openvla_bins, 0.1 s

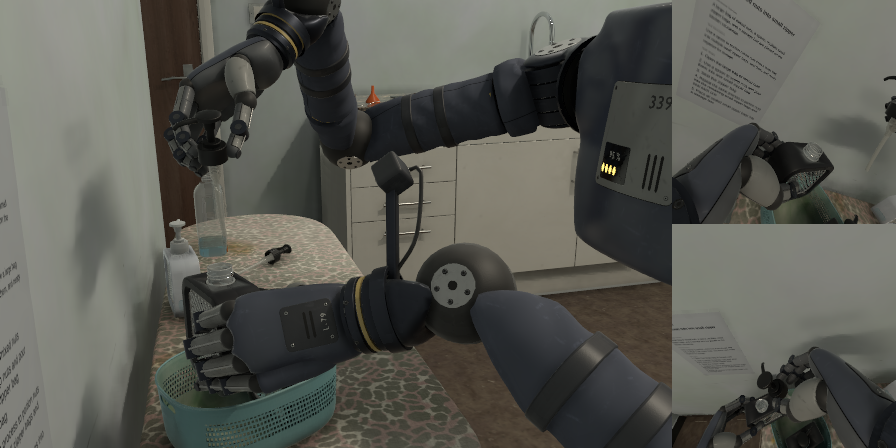R -117 -77 614, 10 87 -48, -98 18 13, 24, tips 13 32 125, 24 69 125, 4 75 125, -13 76 122, -28 77 110. L -93 93 563, -49 23 84, 85 -11 52, 34, tips 15 -21 124, 21 -70 126, 4 -70 125, -13 -70 121, -28 -88 110. Camera 1126, -3 -96 -27

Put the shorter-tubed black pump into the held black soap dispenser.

130 127 117 116 128 127 25 128 128 128 128 128 128 128 128 128 128 128 128 128 128 128 128 128 128 128 128 128 51 128 128 128 128 128 128 128 128 128 128 128 128 128 128 128
